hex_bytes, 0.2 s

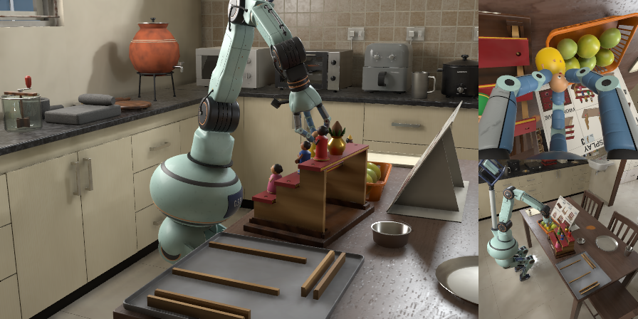R 217 315 1601, 33 93 18, 77 -37 51, 21, tips 0 -18 147, 16 10 146, -17 10 146. Base. Camera 1261, 0 24 97, 100 1 0

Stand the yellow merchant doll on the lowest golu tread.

6EA6127997F78916D0F3F800800800800800800800800800800800800
